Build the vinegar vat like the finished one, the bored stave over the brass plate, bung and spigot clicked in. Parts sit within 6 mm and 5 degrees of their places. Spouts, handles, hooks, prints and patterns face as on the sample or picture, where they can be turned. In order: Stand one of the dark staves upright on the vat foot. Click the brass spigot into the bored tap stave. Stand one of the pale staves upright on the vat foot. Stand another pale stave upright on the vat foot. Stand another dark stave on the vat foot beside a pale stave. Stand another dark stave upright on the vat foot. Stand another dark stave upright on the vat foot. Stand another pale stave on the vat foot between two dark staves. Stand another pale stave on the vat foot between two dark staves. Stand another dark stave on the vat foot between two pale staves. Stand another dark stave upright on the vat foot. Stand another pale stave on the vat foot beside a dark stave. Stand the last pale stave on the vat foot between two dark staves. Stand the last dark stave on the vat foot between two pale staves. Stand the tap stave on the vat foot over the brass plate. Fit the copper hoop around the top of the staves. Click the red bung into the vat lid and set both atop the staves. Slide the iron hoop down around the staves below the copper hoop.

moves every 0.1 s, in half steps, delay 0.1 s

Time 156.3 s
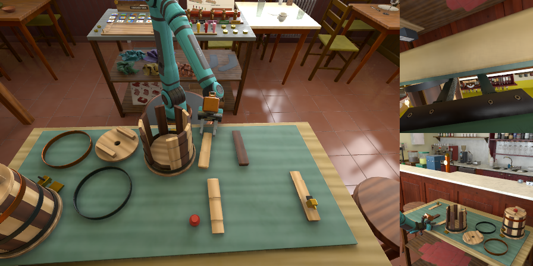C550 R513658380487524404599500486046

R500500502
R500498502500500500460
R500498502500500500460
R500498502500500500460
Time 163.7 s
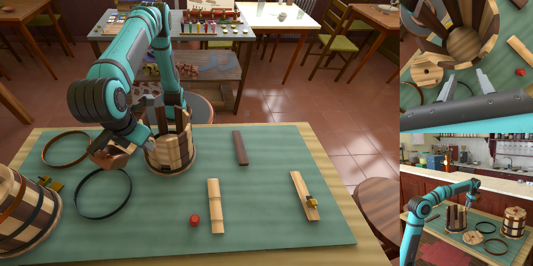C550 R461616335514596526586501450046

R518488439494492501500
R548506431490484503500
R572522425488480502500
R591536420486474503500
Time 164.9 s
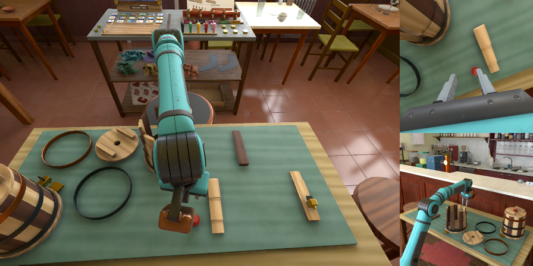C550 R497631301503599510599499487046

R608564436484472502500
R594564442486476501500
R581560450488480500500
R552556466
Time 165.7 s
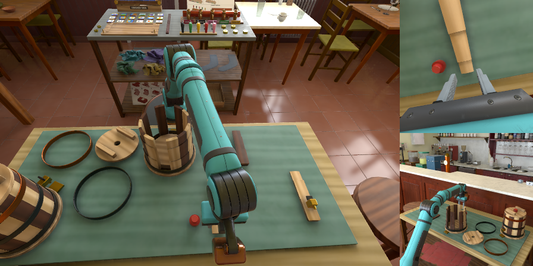C550 R519649288500600500600500506046

hold
hold
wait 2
R498510502
R498526502
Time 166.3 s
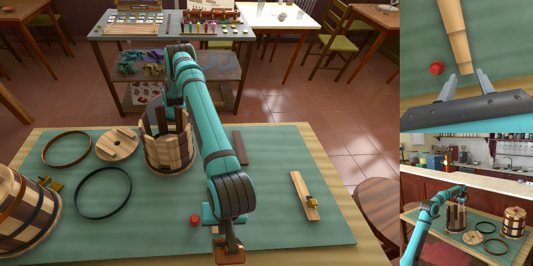C550 R519651288500600500600500506046

R498538504
R500542504
R500536504
R500530504
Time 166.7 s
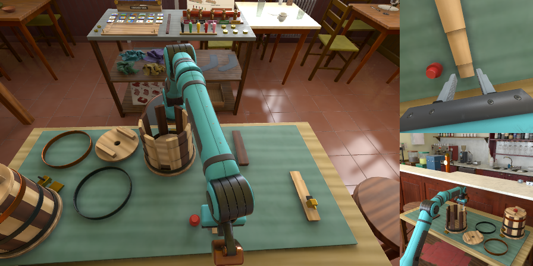C550 R519656288500600500600500506046

R500522502
R498514502
hold
hold
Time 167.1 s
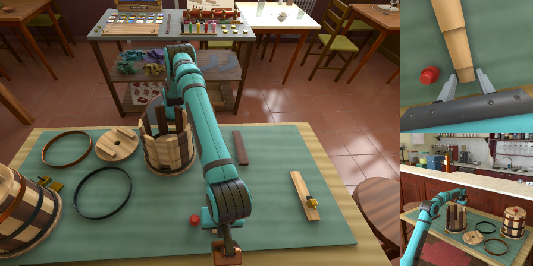C550 R519660288500600500600500506046

hold
R500496502500500500460
R500496502500500500460
R500496502500500500463
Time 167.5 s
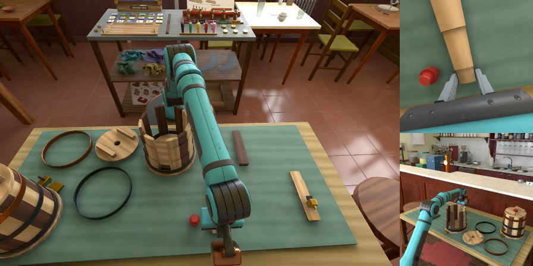C550 R519661288500600500600500506037

hold
R498492502
R498484502
R498470502
R500454504
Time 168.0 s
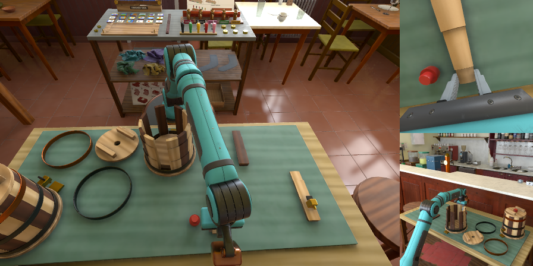C550 R519660288500600500600500506036

R486438503496498500500
R464426502492494498500
R434416500484488493500
R406412500479482489500
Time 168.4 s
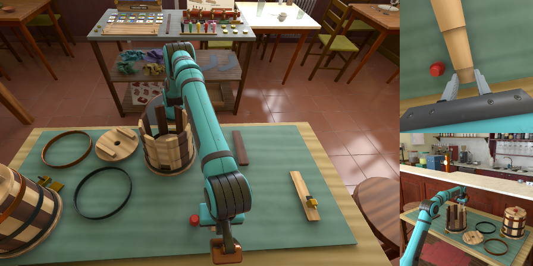C550 R516652288501600498600500507036

R387412503471476486500
R373412507467474484500
R367418512462472483500
R365422519460470483500
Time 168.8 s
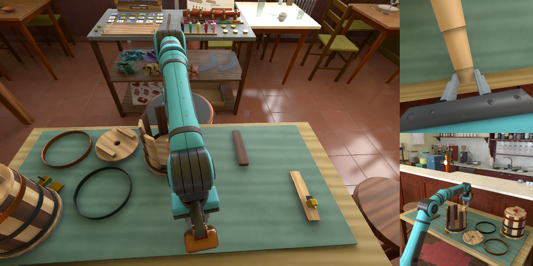C550 R503641288508599487598495518036

R364426530459470481500
R366428543458472480500
R373430558457474478500
R380432573457474478500
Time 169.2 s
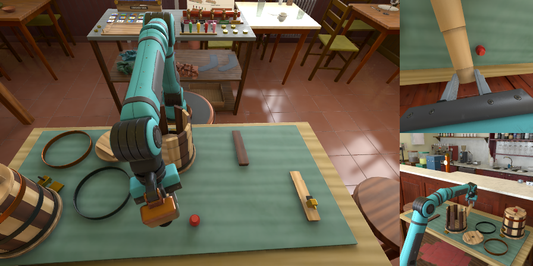C550 R480629292523592467593490536036

R389436591456476475500
R398438603457478474500
R406442614457480474500
R414444621457482474500
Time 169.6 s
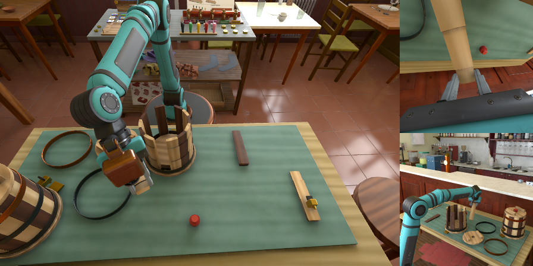C550 R464620304539578451586488550036

R421448627455484473500
R428450632456484472500
R435454637454486471500
R440458642455486470500
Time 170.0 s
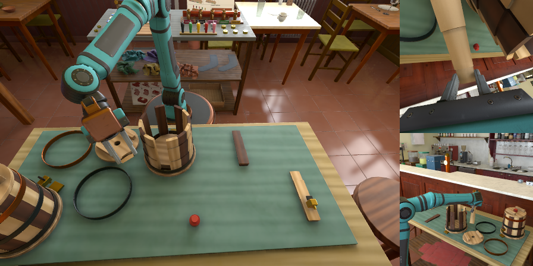C550 R453613321552562441580488559036

R450464646455488470500
R460470650454490471500
R475478655455490472500
R491484658456492471500
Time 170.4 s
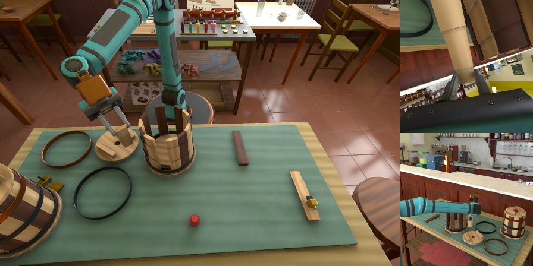C550 R444607345565534432574492567036

R508492654458492472500
R527498644461492474500
R544502621464492477500
R560506593469492480500
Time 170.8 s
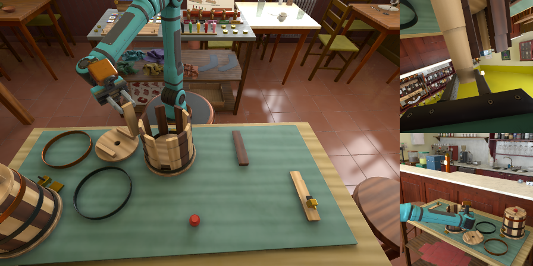C550 R444606365570512430571496570036

R565508557477494486500
R559512521
R545510498
R531508487
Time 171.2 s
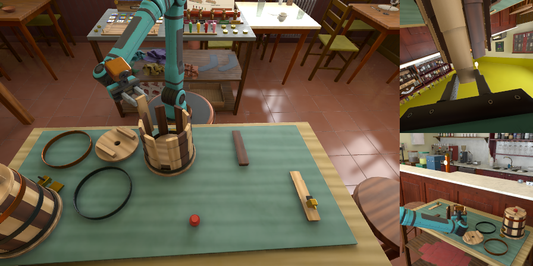C550 R454607376573496431569500573036

R520504489499500499500
R511502495
hold
hold
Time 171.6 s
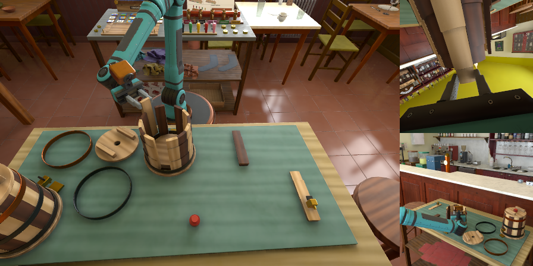C550 R457609374573495432568500573036

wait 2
R503498500
R504500499
R507502496499500499500
R507504496
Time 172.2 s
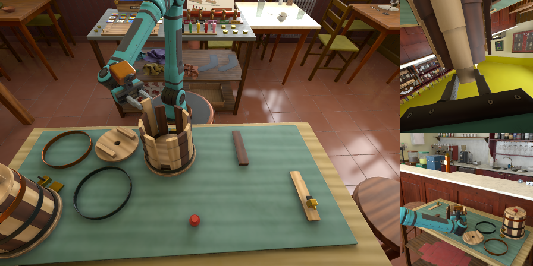C550 R457609374573495432568500573036

R509504495
R507504496
R506506497
R504510499
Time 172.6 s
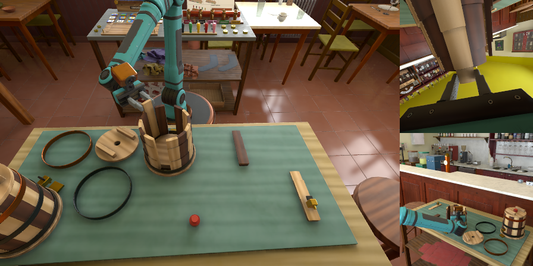C550 R458610373573494432569500573036

R503512500
R501514501
R500514503
R500514503
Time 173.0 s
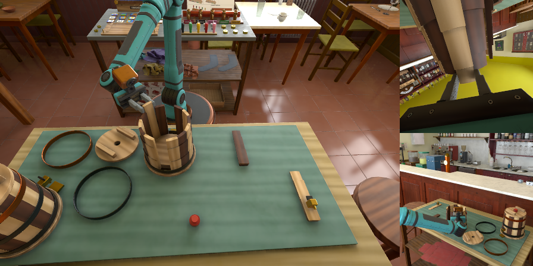C550 R458612373573494432569500573036

R500514503
R501516501
R501516501
R501516501
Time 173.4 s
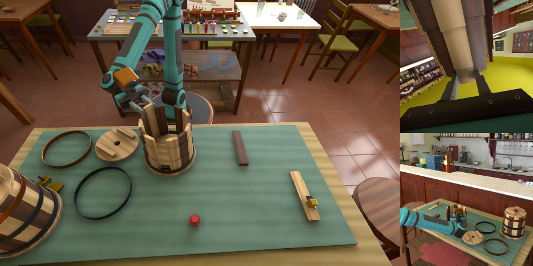C550 R458614373573494432569500573036

R501512501
hold
hold
hold
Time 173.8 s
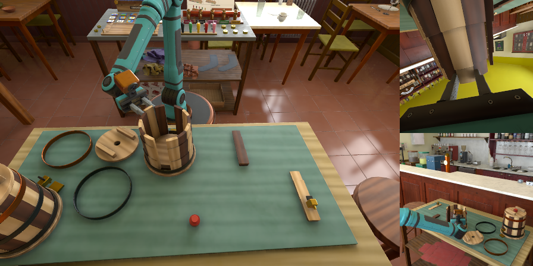C550 R459616373573494432569500573036

hold
hold
R500498503499500501510
hold
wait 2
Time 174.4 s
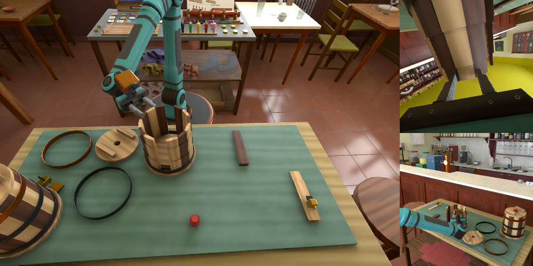C550 R458617373573494432569501573046

R498494504
R493490510
R482480519
R472470529
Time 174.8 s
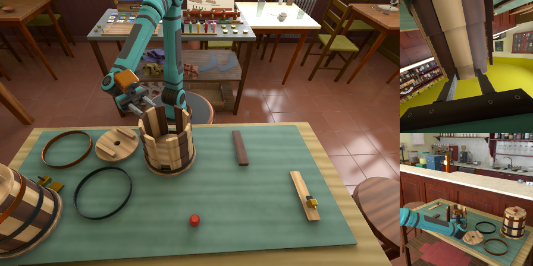C550 R458616373573494432568501573046

R473460536506504500500
R485450539513508502500
R509442541524512505500
R532436542534516509500
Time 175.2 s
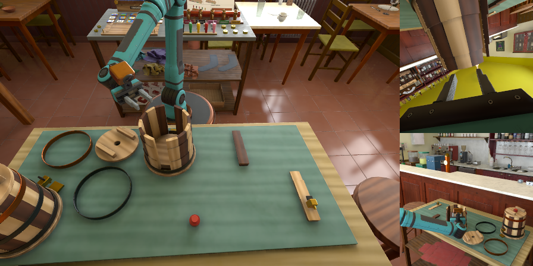C550 R454610378571497430570498572046

R551432540541522510500
R567432540544524512500
R578436539544528514500
R587442537545528515500
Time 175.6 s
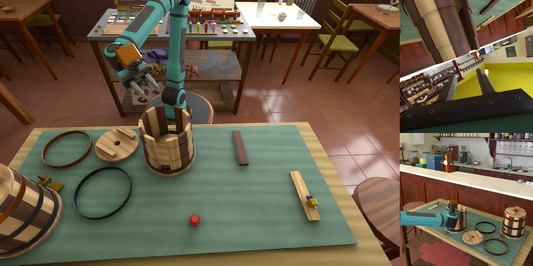C550 R462601384564515425577488563046

R591450533540528517500
R592460529536528516500
R593472525530526517500
R595482521523524516500
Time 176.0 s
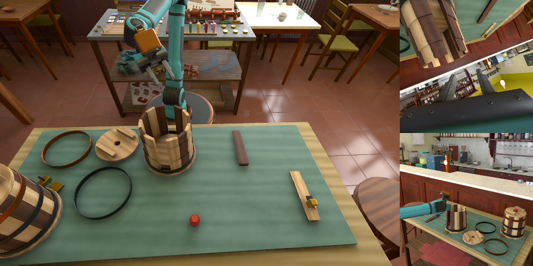C550 R474595388553535423585483550046

R594492516518522517500
R594502512515520516500
R593512508508518517500
R593520505505516515500
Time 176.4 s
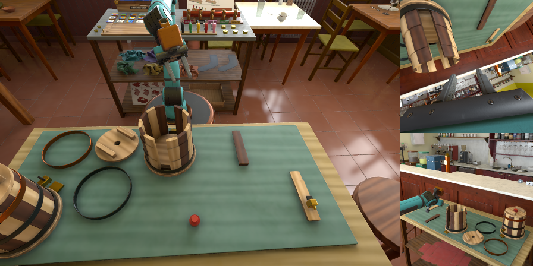C550 R490594390538550422592486536046

R592528500501514515500
R592534498499514515500
R592540496495512515500
R591546496492512514500
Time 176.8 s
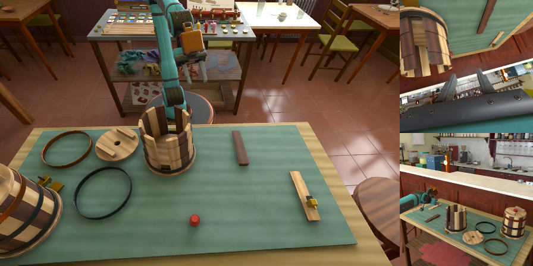C550 R503599390527553420596493528046

R591550495488512511500
R590554495487512511500
R590560494485512509500
R590564492482512508500
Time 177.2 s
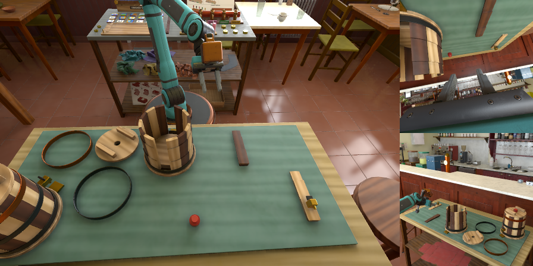C550 R516607389518551416598501522046

R588570492478512506500
R585576492475512503500
R583580493472512499500
R581586491468512495500
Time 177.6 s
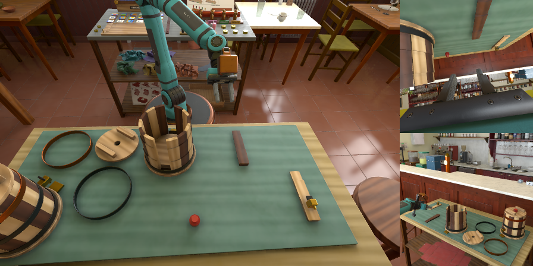C550 R529618388511542410599507515046

R576590491465510491500
R570594490463508490500
R561594490463506488500
R549592492467506487500
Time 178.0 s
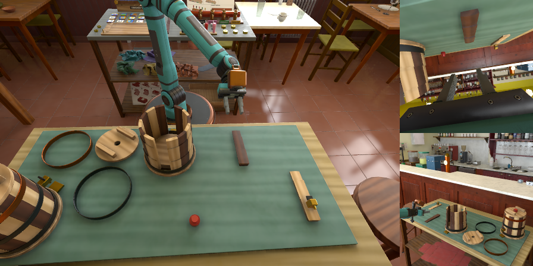C550 R540632386506526404600505508046

R536584495475504488500
R522570497
R510554501
R502536502496500498500
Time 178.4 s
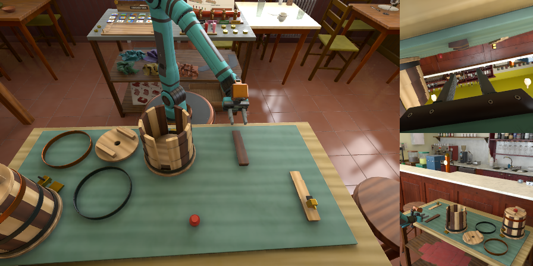C550 R546644385505513401600501505046

R500522502
hold
hold
R498500502
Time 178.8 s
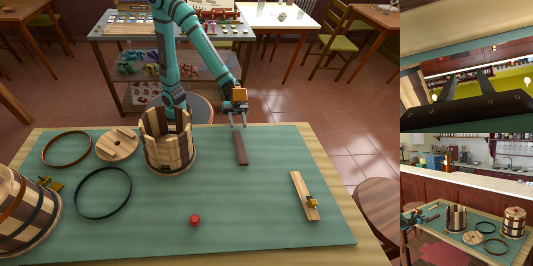C550 R546648385505512401600500506046

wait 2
R498512502
R498526502
R498540502
R498544502
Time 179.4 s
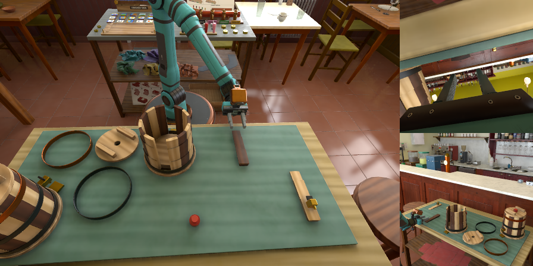C550 R546650385505512401600500505046

R496538502
R498532502
R498522502
R498514502
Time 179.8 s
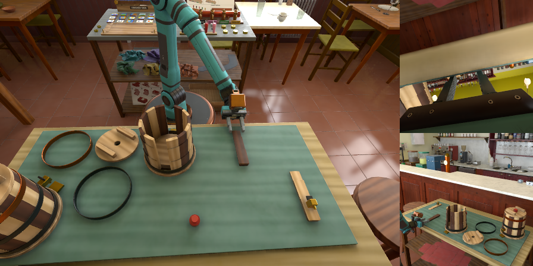C550 R546656385505512401600500505046

hold
hold
hold
R500498502500500500460
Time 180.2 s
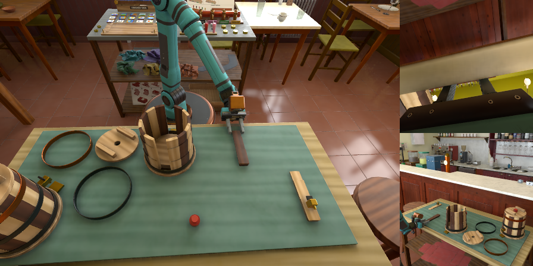C550 R546658385505512401600500506046

R500498502500500500460
R500498502500500500460
hold
R500496502
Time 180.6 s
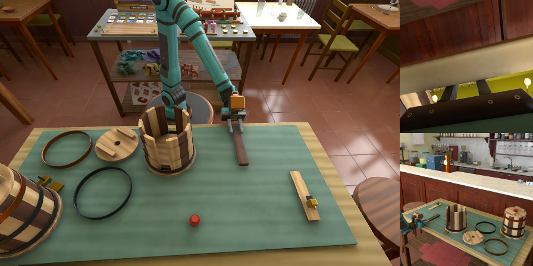C550 R546658385505512401600500505036

R500490502
R500480502
R498464502
R496448500502500500500
R492434492510504501500
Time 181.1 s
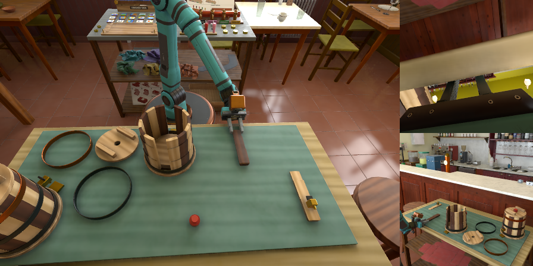C550 R546657385505513401600500505036

R485428477520508501500
R474428461532512502500
R466426447542514502500
R457426435548516501500
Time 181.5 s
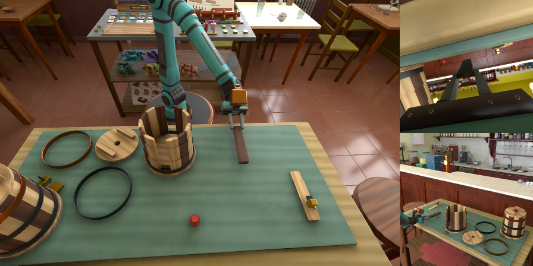C550 R544647382502521402600501502036

R452424426550516500500
R444428415550516499500
R438430409550514498500
R431434402552514497500
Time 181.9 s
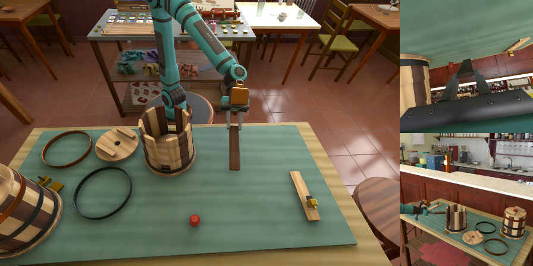C550 R537637371493545411600502494036

R425432400552512496500
R419434398554508495500
R414436400554506494500
R409436403554502493500
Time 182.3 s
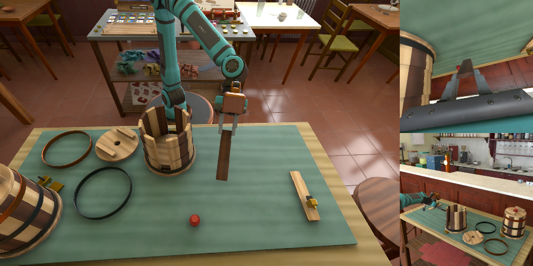C550 R526628356489568427599503487036

R404438406554500493500
R399440411553498492500
R391442416553498493500
R385446423553498491500
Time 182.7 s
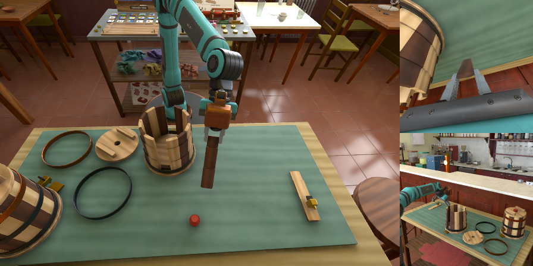C550 R512619341491586450599503487036

R380450431553496491500
R378458443553496491500
R378464454553496492500
R382472471555496492500
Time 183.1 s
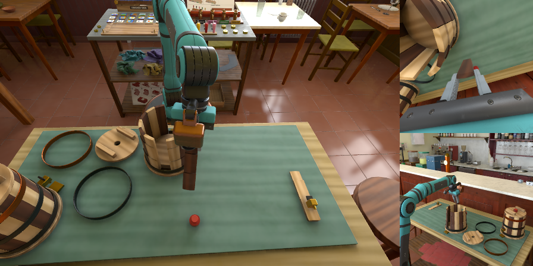C550 R495612329496597476599502489036

R390480485553496492500
R406488501550496493500
R423494515544498496500
R448500531532498497500
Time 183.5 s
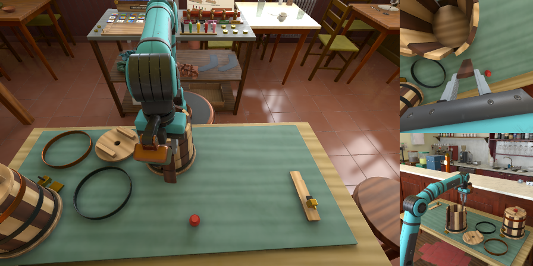C550 R478608325500600503600500491036

R473504538
R489506539
R499504532
hold
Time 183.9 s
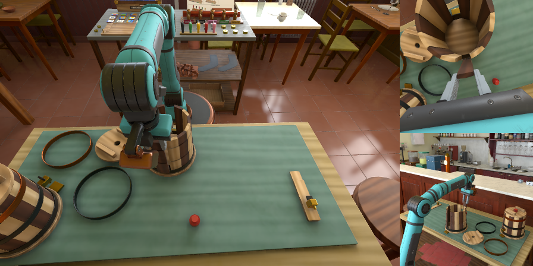C550 R472609330502599517600500492036

hold
hold
hold
hold
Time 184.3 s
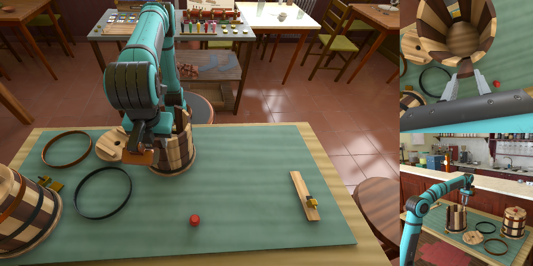C550 R472610332501599517600500492036

R498498506
R499500510
R499502514
R499502516500502502500
R501504514
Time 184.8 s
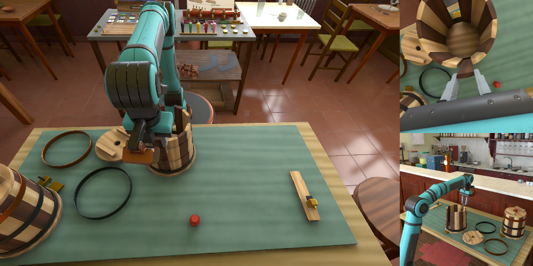C550 R472610333501599517600500492036

R501508510
R499510506
R498514504
R498514502
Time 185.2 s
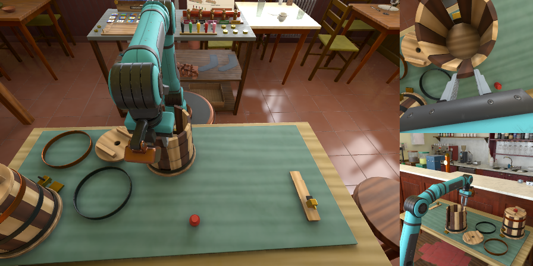C550 R473612334501599517600501491036

R498514502
R498514502
R498512502
R498512502
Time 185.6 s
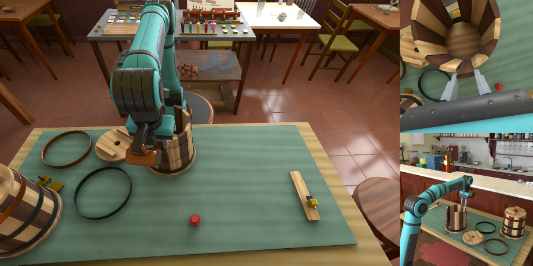C550 R472614334501599517600501491036

R498512504
R498514504
hold
R500504502
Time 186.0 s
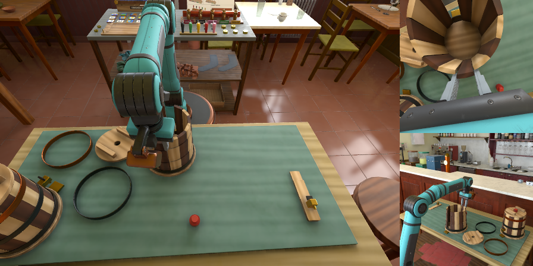C550 R472617334501599517600501491036

hold
hold
hold
R498498502500500498510
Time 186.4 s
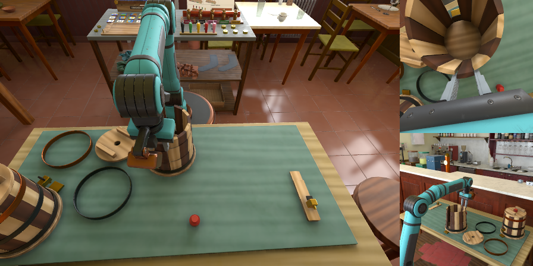C550 R473617334500598517600501491036

hold
hold
hold
hold
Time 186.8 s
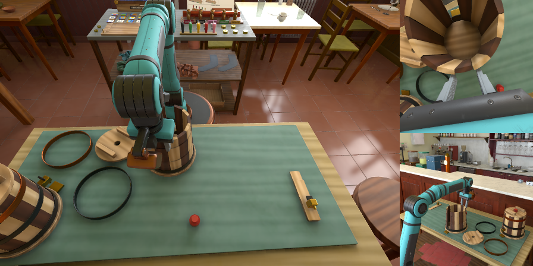C550 R472617334501598517600500491046

R498492496
R497486486
R498476472
R499468460
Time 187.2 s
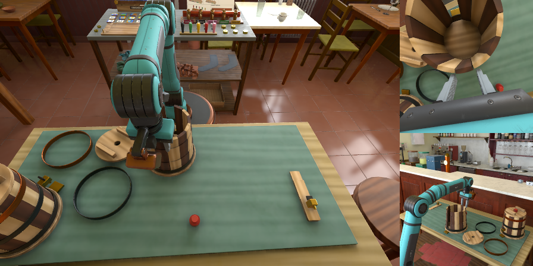C550 R472617333501598517600500491046

R516468452496500500500
R540472450490498501500
R574484451482498502500
R600490453476498502491
